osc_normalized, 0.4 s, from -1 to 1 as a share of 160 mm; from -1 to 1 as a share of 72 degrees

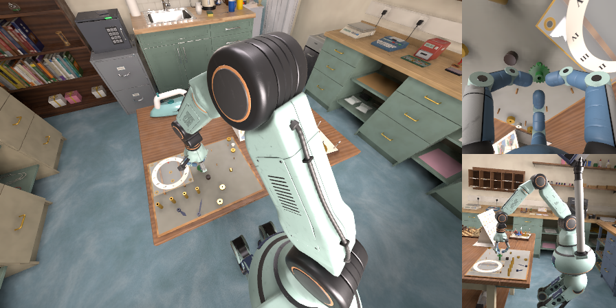R 435 162 64, 0 -1 -100, 99 16 0, 21, tips 0 -18 133, 17 9 133, -16 9 132. Base. Head -24 55. Camera 41 181 679, 52 -23 -82, -41 -91 0

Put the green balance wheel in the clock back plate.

[0.000, 0.001, -0.099, 0.000, 0.000, 0.000, 0.90, 0.000, 0.024, 0.000, -0.022, -0.011, 0.001, 0.021, -0.011, 0.001, 0.000, 0.000, 0.000, 0.000, 0.000]
